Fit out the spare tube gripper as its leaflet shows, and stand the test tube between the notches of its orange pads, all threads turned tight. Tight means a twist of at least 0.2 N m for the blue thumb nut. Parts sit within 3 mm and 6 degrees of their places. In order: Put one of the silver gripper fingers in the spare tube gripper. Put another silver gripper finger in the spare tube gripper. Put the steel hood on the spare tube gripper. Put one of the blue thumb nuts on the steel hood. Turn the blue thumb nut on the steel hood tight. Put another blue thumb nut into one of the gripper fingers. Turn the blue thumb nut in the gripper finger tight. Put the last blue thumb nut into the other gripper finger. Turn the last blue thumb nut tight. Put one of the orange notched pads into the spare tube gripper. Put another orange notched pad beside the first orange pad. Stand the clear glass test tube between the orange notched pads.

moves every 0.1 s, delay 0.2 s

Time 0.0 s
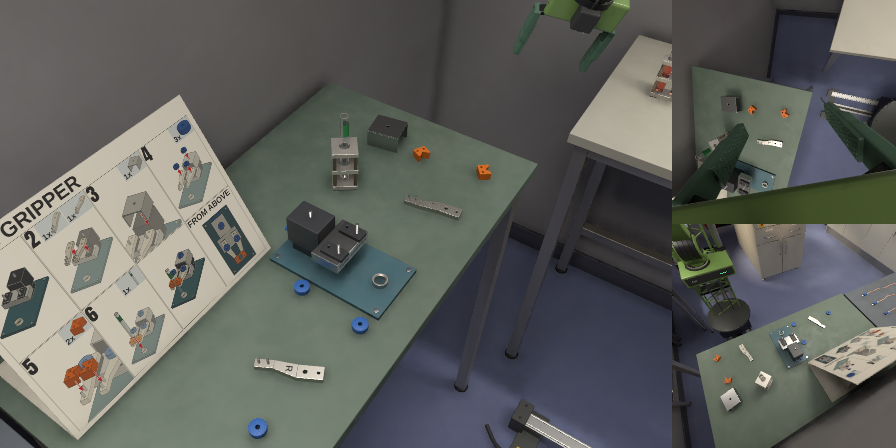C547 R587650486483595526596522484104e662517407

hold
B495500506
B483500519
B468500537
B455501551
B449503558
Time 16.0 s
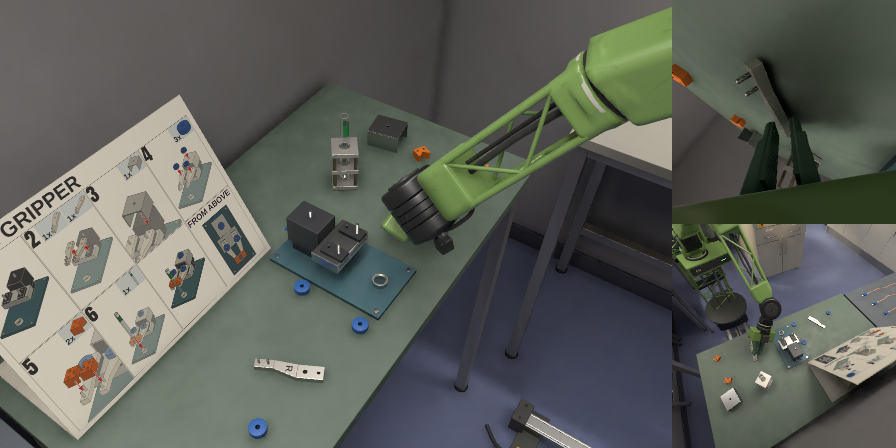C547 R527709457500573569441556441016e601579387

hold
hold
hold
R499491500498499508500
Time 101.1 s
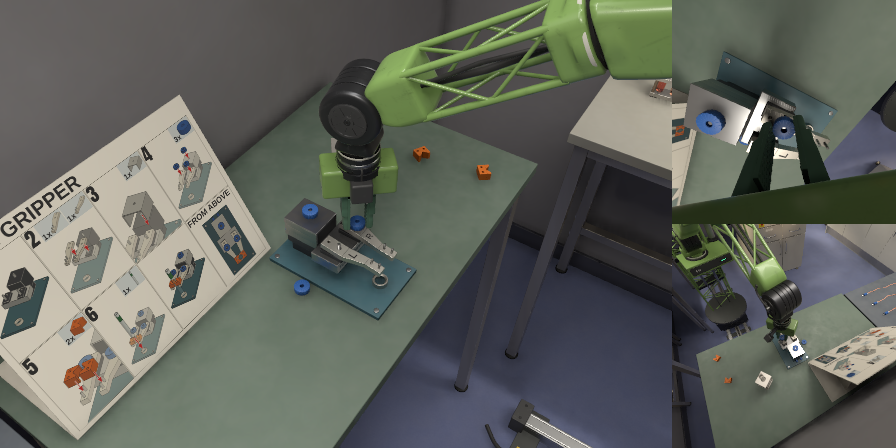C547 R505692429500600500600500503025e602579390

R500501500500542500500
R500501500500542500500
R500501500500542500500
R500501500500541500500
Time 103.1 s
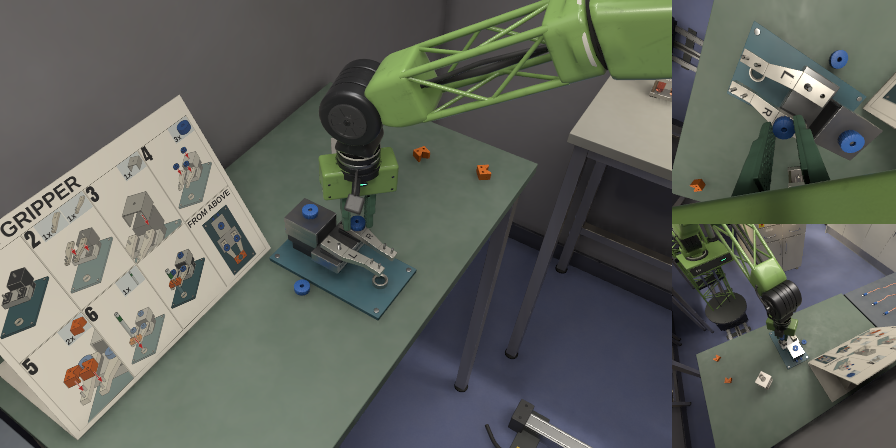C547 R505692429500600500400500492025e602579390

R500501500500542500500
R500501500500542500500
R500501500500542500500
R500501500500542500500
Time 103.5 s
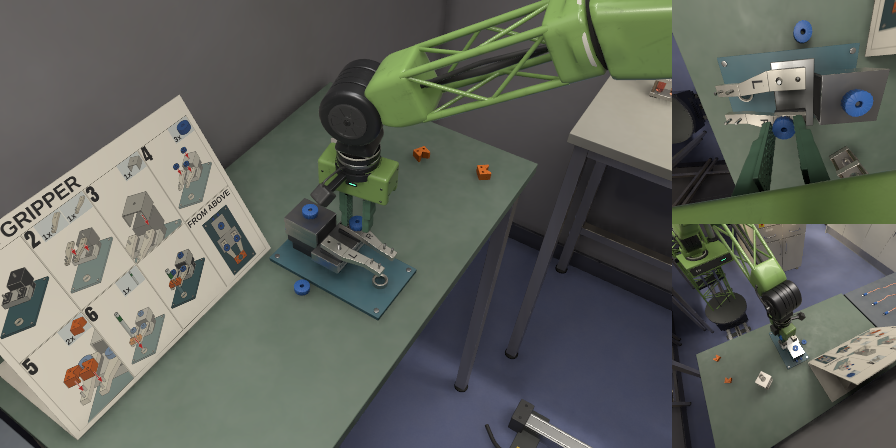C547 R505692429500600500414500551025e602579390

R500501500500541500500
R500501500500541500500
R500501500500542500500
R500501500500542500500
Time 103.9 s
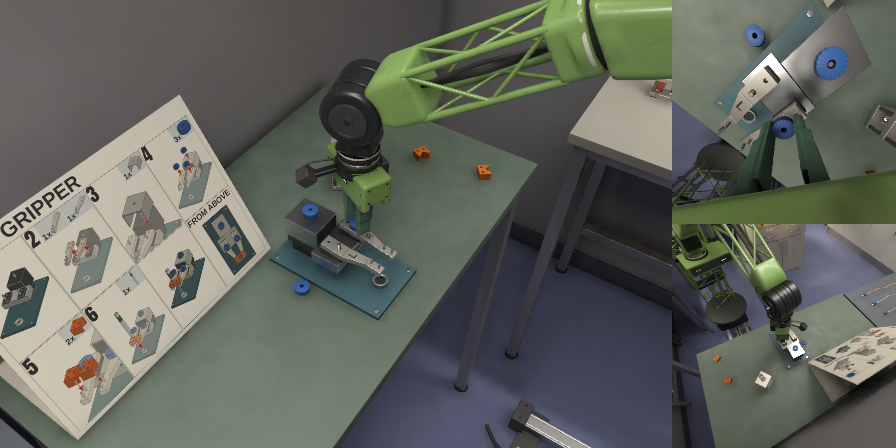C547 R505692429500600500459500591025e602579390

R500501500500539500510
R500501500500525500500
R500500500
hold
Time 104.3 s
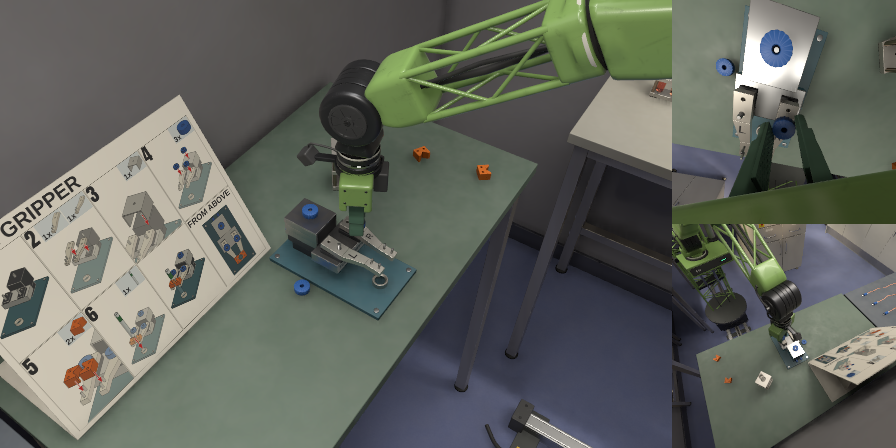C547 R505692429500600500516500599033e602579390

R500499500500498500500
R500500500500492500500
R500500500500483500500
R500500500500472500500
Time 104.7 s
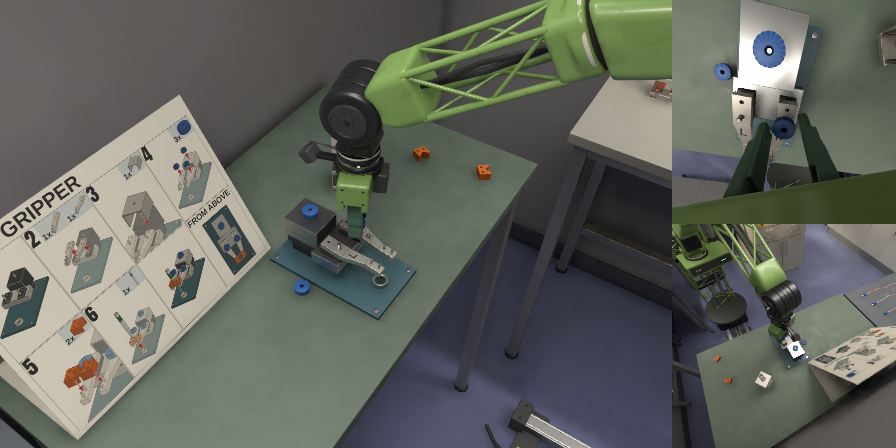C547 R505692429500600500518500598035e602579390

R500500500500463500500
R500500500500459500500
R500500500500459500500
R500500500500459500500
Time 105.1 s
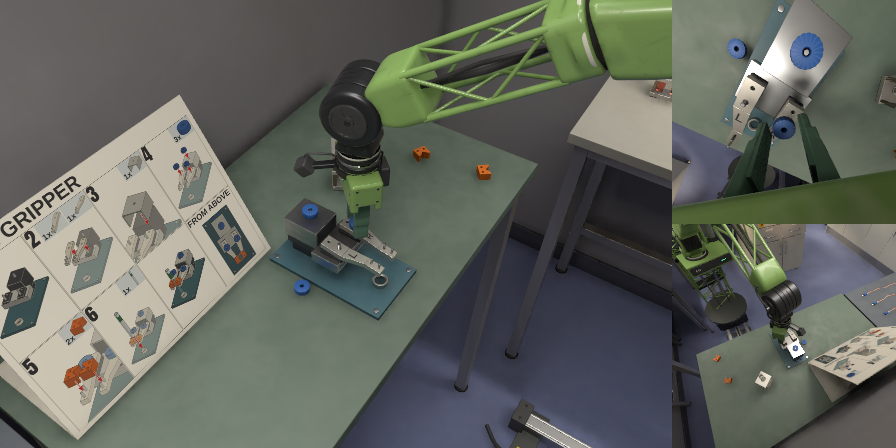C547 R505692429500600500472500596035e602579390

R500500500500459500500
R500500500500459500500
R500500500500459500500
R500500500500459500500
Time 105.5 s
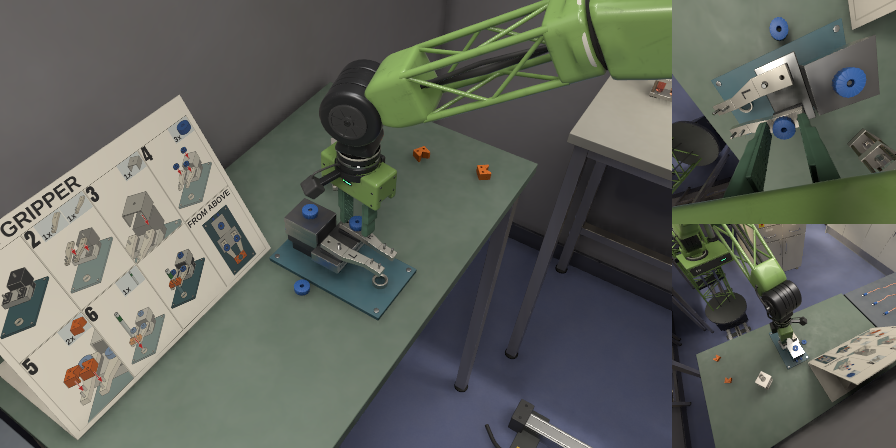C547 R505692429500600500422500563035e602579390

R500500500500459500500
R500500500500459500500
R500500500500459500500
R500500500500459500500
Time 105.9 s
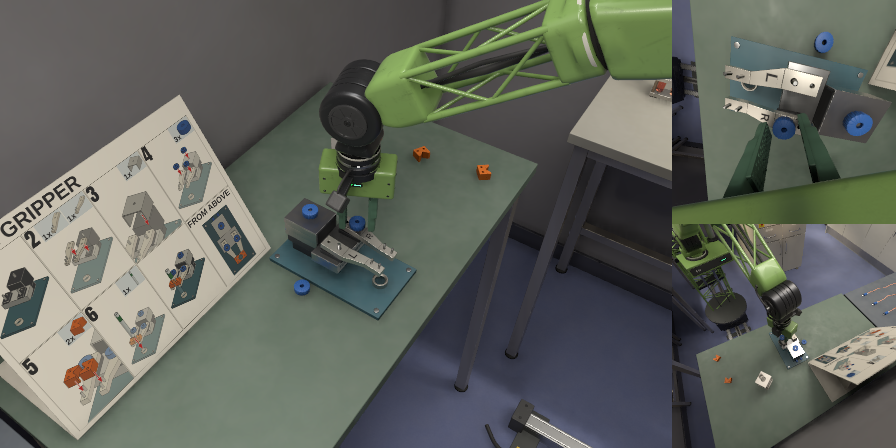C547 R505692429500600500400500508035e602579390

R500500500500459500500
R500500500500459500500
R500500500500459500500
R500500500500459500500
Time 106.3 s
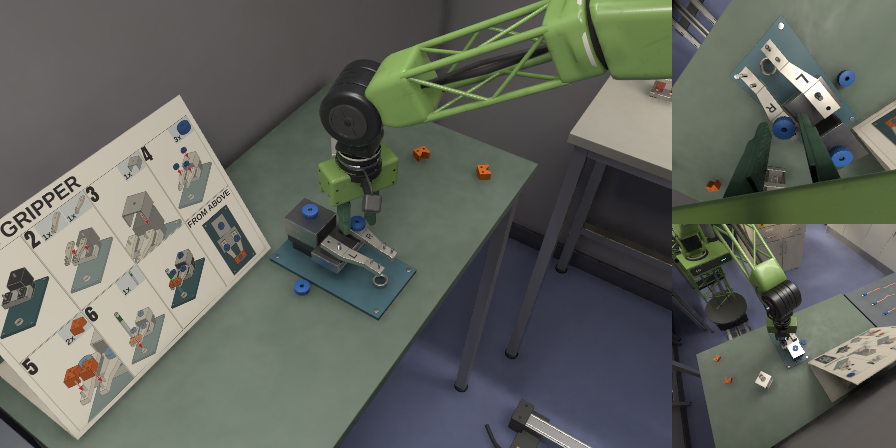C547 R505692429500600500414500449035e602579390

R500500500500459500500
R500500500500459500500
R500500500500459500500
R500500500500459500500
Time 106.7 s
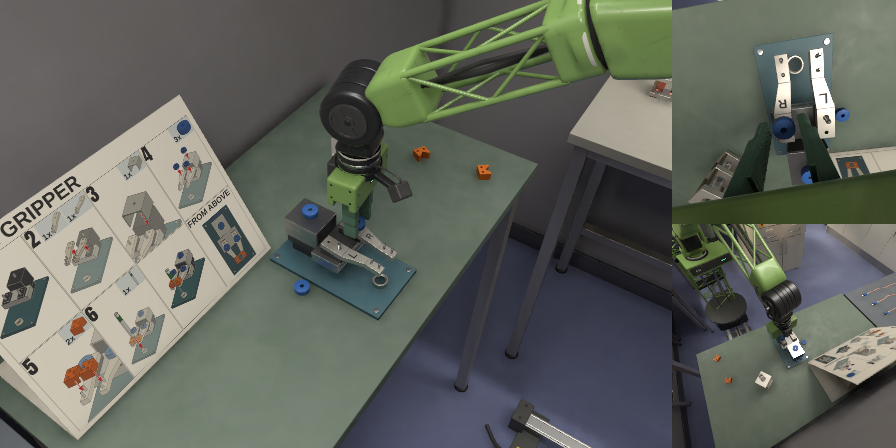C547 R505692429500600500452500413035e602579390

R500500500500459500500
R500500500500459500500
R500500500500459500500
R500500500500459500500
